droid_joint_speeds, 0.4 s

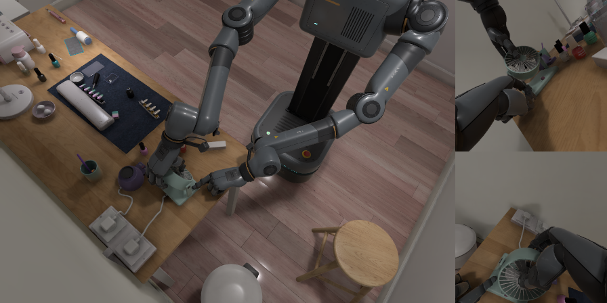R joints 76 25 -70 33 65 -56 46, 808 -193 117, -10 9 -99, 96 -26 -12, 52, tips 17 12 124, 27 80 125, 6 81 125, -16 81 121. L joints 52 8 -58 47 32 -14 18, 736 -94 4, 33 -25 -91, -69 59 -42, 0, tips 35 -77 94, 29 -107 123, 6 -40 65, -13 -37 60. Torso joints 529. Camera 1049 118 952, -43 -23 -87, -54 84 5

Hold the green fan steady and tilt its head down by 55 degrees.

[0.01, -0.06, 0.00, -0.12, 0.04, 0.03, -0.06, 0.53, 0.000, -0.002, 0.000, -0.002, -0.016, 0.000, 0.000, -0.016, 0.000, 0.001, -0.016, 0.000, 0.01, -0.07, -0.06, -0.19, 0.08, 0.13, -0.06, 1.00, 0.000, 0.000, 0.000, -0.001, -0.001, 0.000, 0.000, 0.000, 0.000, 0.000, 0.000, 0.000, -0.001]
